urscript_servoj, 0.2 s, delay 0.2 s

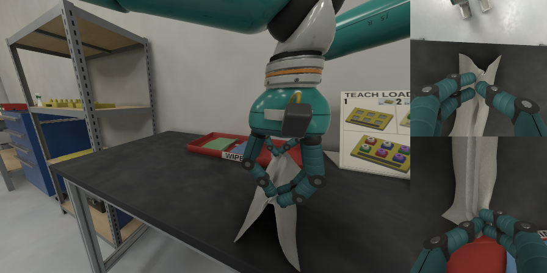R joints 97 47 -85 73 -80 80 158, 564 -163 103, 1 2 -100, 40 92 3, 0, tips 0 -1 143, 12 8 146, -12 11 145. L joints 106 23 -85 91 -81 79 156, 390 -81 101, 0 0 -100, 37 93 0, 0, tips 0 5 142, 12 -12 146, -12 -12 146. Torso joints 480. Base. Head 5 15. Camera 201 8 234, 96 8 -26, 9 -100 0
servoj([1.6957, 0.8245, -1.4890, 1.2673, -1.3893, 1.4001, 2.7537]) # right
rq_move(255) # right
set_thumb([0.000, -0.001, 0.143]) # right
set_index([0.012, 0.008, 0.146]) # right
set_middle([-0.012, 0.011, 0.145]) # right
servoj([1.8553, 0.4022, -1.4831, 1.5814, -1.4197, 1.3732, 2.7284]) # left
rq_move(255) # left
set_thumb([0.000, 0.005, 0.142]) # left
set_index([0.012, -0.012, 0.146]) # left
set_middle([-0.012, -0.012, 0.146]) # left
set_torso([0.480])
set_base([0.000, 0.000, 0.0000])
set_head([0.0880, 0.2623])

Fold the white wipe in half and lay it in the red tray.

servoj([1.7495, 0.8382, -1.4672, 1.2588, -1.3566, 1.4657, 2.7480]) # right
set_thumb([0.000, 0.017, 0.133]) # right
set_index([0.012, -0.011, 0.137]) # right
set_middle([-0.012, -0.002, 0.139]) # right
servoj([1.9078, 0.4239, -1.4372, 1.5746, -1.3604, 1.4289, 2.7150]) # left
set_thumb([0.000, -0.011, 0.134]) # left
set_index([0.012, 0.002, 0.139]) # left
set_middle([-0.012, 0.004, 0.139]) # left
